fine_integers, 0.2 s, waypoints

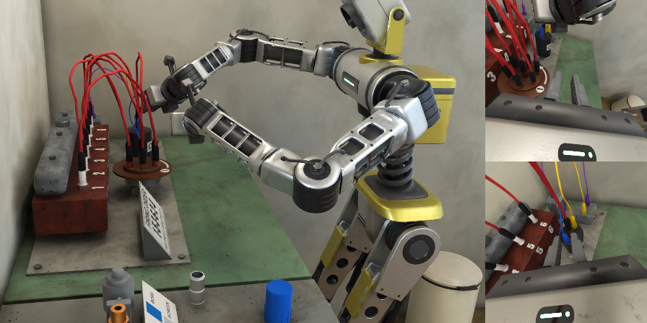R 596 -250 192, 48 -68 -56, -82 -57 -2, 19. L 493 -25 200, 6 -91 -41, -100 -7 0, 20. Base. Camera 571 1270 608, -15 -92 -35, -99 14 4
59600,-24980,19167,21620,-11556,11728,1939,49340,-2541,20016,15834,-14665,10135,1982,0,0,0

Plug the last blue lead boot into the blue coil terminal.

57035,-27183,20474,21832,-11454,11754,1939,48732,-2549,20016,15825,-14661,10140,1982,6,-3,-2
